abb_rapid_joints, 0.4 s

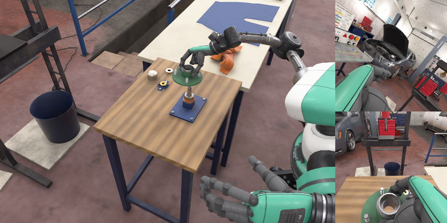R joints 132 69 -89 111 77 -71 89, 600 -240 1062, 31 49 -81, 85 -53 1, 46, tips 14 15 124, 23 76 125, 5 77 125, -10 42 56, -22 42 51. L joints 67 77 28 114 82 -88 91, 403 381 1322, 73 -64 -25, -68 -71 -17, 96, tips 15 12 123, 21 -106 124, 4 -106 125, -13 -107 122, -28 -104 102. Torso joints 131. Base. Camera 440 675 1763, 19 -68 -71, -97 -25 -1
T_ROB_R: MoveAbsJ [132.4,69.5,-89.2,111.0,77.2,-70.5,88.9], vmax, fine, tool0;
T_ROB_R: g_MoveTo 45.7;
T_ROB_R: Set_thumb [14.0,15.4,124.4];
T_ROB_R: Set_index [23.4,75.6,125.3];
T_ROB_R: Set_middle [5.2,76.6,125.3];
T_ROB_R: Set_ring [-10.4,42.3,56.2];
T_ROB_R: Set_little [-21.8,41.7,51.4];
T_ROB_L: MoveAbsJ [67.3,77.0,28.4,114.5,82.4,-88.1,90.8], vmax, fine, tool0;
T_ROB_L: g_MoveTo 96.0;
T_ROB_L: Set_thumb [15.0,12.0,123.1];
T_ROB_L: Set_index [21.1,-105.6,124.2];
T_ROB_L: Set_middle [4.0,-106.2,125.3];
T_ROB_L: Set_ring [-12.6,-106.9,121.5];
T_ROB_L: Set_little [-28.1,-104.4,102.2];
Set_torso [131.2];
Set_base [0.0,0.0,0.0];

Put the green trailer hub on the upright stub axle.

T_ROB_R: MoveAbsJ [134.0,71.3,-89.4,113.0,78.5,-71.6,88.6], vmax, fine, tool0;
T_ROB_R: g_MoveTo 30.8;
T_ROB_R: Set_thumb [20.9,55.7,111.2];
T_ROB_R: Set_index [21.7,55.2,120.1];
T_ROB_R: Set_middle [5.3,56.7,118.5];
T_ROB_R: Set_ring [-10.6,42.5,55.8];
T_ROB_R: Set_little [-21.1,40.8,52.2];
T_ROB_L: MoveAbsJ [67.5,77.1,28.7,114.4,82.5,-88.4,90.7], vmax, fine, tool0;
